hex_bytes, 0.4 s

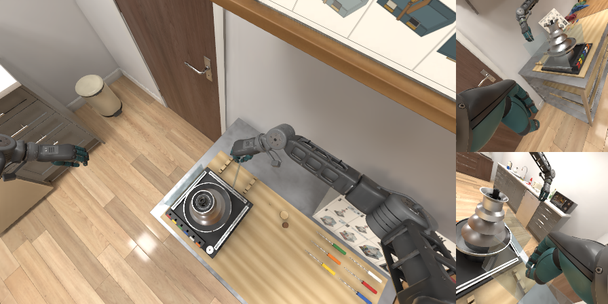R 49 738 260, -7 100 -6, -99 -6 14, 0, tips 15 39 124, 21 53 126, 4 52 124, -13 49 121. L -582 723 239, 0 100 -1, -94 -1 -35, 14, tips 15 -32 124, 21 -61 125, 4 -61 125, -13 -61 122. Base. Head 0 68. Camera 984, 0 93 37, 100 0 0

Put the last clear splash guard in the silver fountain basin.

8DC89680A80984946BFFC8008008008008008008008008008097EE7FB800800800800800800DA5800800800800800800800800800800800800800800800800800
